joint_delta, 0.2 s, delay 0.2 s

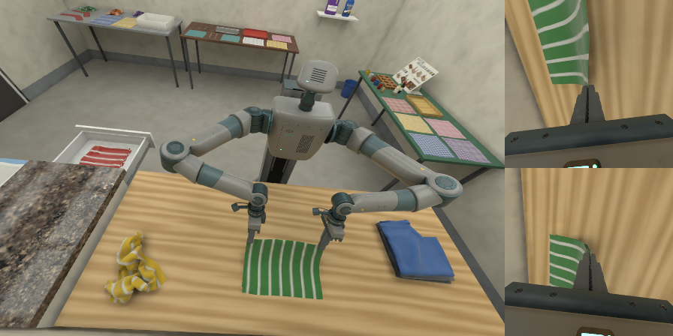R joints 99 42 -106 125 -111 76 -4, 576 -182 907, 34 0 -94, -94 -2 -34, 2. L joints 103 36 -111 125 70 -74 4, 569 145 906, 34 1 -94, -94 -1 -34, 2. Torso joints 665. Base. Camera 856 -241 1752, -63 3 -77, -8 99 11

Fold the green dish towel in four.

R453513477581410514584498 L459497470580407481602498 B500500500
